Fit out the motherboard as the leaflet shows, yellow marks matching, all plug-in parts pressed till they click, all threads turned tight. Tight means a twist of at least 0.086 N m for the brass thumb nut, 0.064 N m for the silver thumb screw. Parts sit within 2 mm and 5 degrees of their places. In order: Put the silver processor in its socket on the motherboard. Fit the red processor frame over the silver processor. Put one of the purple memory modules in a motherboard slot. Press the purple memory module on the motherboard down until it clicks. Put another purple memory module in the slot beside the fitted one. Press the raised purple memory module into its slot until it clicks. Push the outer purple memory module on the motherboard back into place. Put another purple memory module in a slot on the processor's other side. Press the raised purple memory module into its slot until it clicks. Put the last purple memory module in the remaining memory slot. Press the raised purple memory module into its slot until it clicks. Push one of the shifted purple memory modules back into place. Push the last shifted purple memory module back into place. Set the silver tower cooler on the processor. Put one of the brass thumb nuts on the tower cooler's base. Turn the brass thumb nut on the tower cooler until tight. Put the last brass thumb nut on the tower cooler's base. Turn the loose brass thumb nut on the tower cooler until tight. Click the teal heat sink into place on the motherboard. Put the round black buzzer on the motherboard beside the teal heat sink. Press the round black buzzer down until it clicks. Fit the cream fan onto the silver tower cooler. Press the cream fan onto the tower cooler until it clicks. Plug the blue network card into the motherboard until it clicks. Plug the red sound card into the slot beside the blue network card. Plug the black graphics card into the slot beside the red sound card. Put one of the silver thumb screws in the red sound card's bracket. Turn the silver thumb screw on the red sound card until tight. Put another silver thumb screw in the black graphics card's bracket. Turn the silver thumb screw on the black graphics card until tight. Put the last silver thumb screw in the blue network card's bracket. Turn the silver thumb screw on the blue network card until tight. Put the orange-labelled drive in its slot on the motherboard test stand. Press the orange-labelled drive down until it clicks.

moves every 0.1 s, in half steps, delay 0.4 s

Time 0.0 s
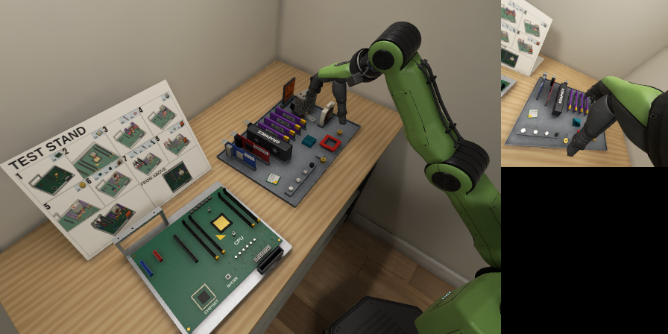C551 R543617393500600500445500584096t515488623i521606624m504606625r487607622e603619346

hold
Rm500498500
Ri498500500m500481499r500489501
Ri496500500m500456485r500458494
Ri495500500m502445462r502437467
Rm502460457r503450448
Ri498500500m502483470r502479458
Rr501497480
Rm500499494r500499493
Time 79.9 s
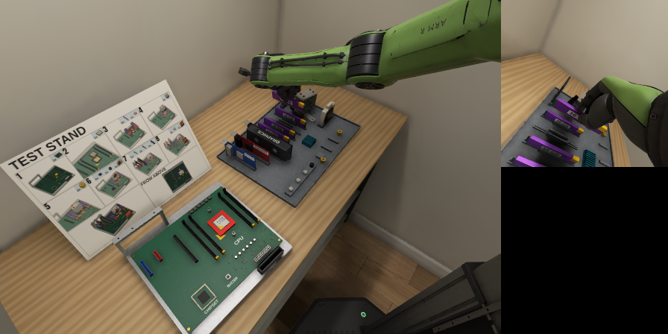C551 R527648445518597515563477575002t515540624i524556625m505556624r489542556e555577376

R476500463484530501500
R472512455482530503500
R467514446480528503500
R461510438478526501500
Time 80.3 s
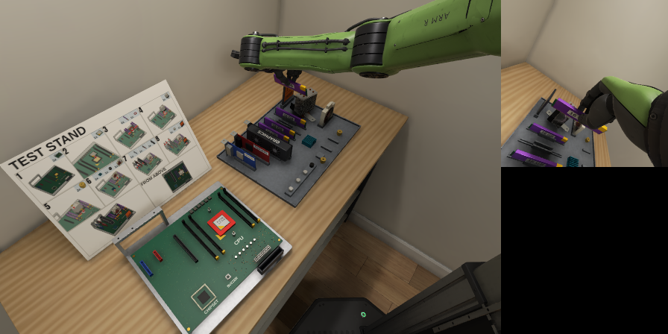C551 R526633443527595514567470568002t515540624i524556625m505556624r489542556e557574380

R455502430476524501500
R452498424474522501500
R448492421474520499500
R448486421476518499500
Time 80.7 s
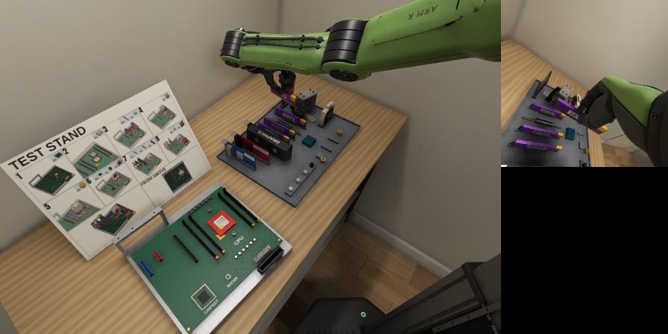C551 R519635432527596495581480556002t515540624i524556625m505556624r489542556e543572376

R450478421476514499500
R452474424476512499500
R454468424476510497500
R457466428478508497500
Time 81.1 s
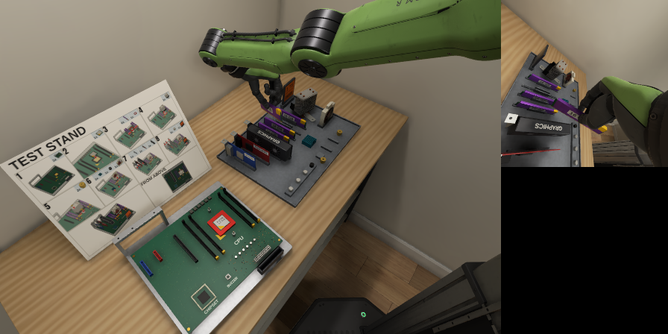C551 R508634415524593474589490545002t515540624i524556625m505556624r489542556e528566371

R474476455486504497500t502520492i498489496r500501499
hold
hold
R502500502
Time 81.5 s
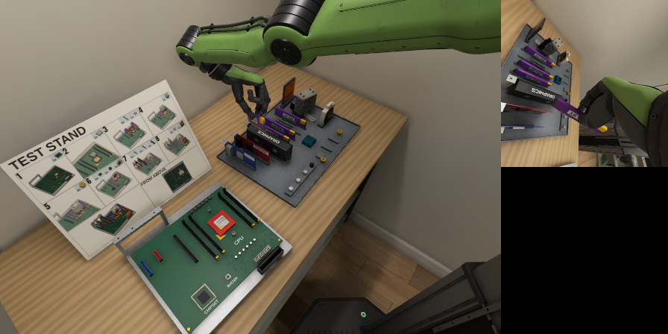C551 R498628398522587456592496538002t515540624i524556625m505556624r489542556e516557366

hold
hold
B499500505
B495500518
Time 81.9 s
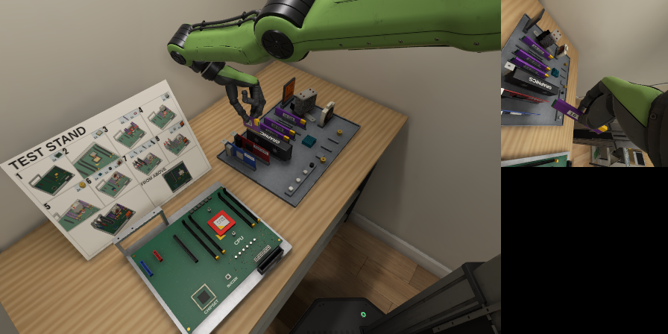C551 R496626394522585453593496538002t515539624i524556625m505556624r489543555e513554364

B489500537
R500498496 B485499552
B483499559
B484499557
